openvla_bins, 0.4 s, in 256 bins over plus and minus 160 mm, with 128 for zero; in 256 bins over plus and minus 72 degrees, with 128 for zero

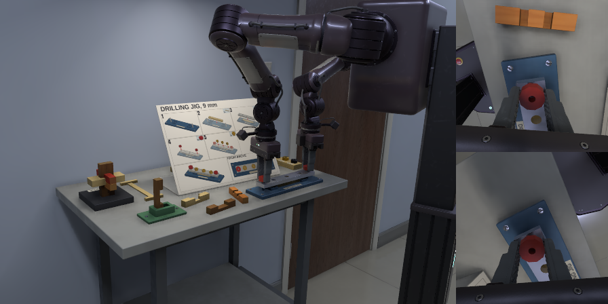R 278 48 1446, -2 97 26, 29 25 -93, 30. L 113 78 1319, -2 97 26, -42 -24 87, 30. Base. Camera 1322, 2 -97 -26

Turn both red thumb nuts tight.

128 128 128 127 168 139 57 128 128 128 127 167 139 58 128 128 128
